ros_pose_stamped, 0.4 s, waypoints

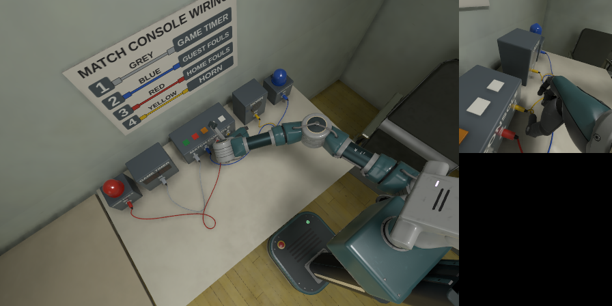R 641 59 91, 42 -3 -91, -4 -100 1, 28, tips 15 17 107, 16 77 107, 7 43 72, -10 40 62, -22 40 56. Base. Camera 255 325 1042, 33 -20 -92, -60 -80 -4
pose: {position: {x: 0.6414, y: 0.0591, z: 0.0911}, orientation: {x: 0.976, y: -0.020, z: 0.218, w: 0.009}}
gripper: {position: 0.0281}
thumb: {thumb_x: 0.0150, thumb_y: 0.0169, thumb_z: 0.1074}
index: {index_x: 0.0160, index_y: 0.0769, index_z: 0.1075}
middle: {middle_x: 0.0067, middle_y: 0.0431, middle_z: 0.0716}
ring: {ring_x: -0.0102, ring_y: 0.0401, ring_z: 0.0616}
little: {little_x: -0.0220, little_y: 0.0396, little_z: 0.0563}
base: {forward: 0.0000, left: 0.0000, turn_left: 0.000}

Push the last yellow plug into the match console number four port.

pose: {position: {x: 0.5812, y: 0.0587, z: 0.1439}, orientation: {x: 0.958, y: -0.008, z: 0.288, w: 0.003}}
gripper: {position: 0.0299}
thumb: {thumb_x: 0.0159, thumb_y: 0.0158, thumb_z: 0.1073}
index: {index_x: 0.0158, index_y: 0.0776, index_z: 0.1074}
middle: {middle_x: 0.0062, middle_y: 0.0437, middle_z: 0.0733}
ring: {ring_x: -0.0102, ring_y: 0.0396, ring_z: 0.0657}
little: {little_x: -0.0213, little_y: 0.0398, little_z: 0.0584}
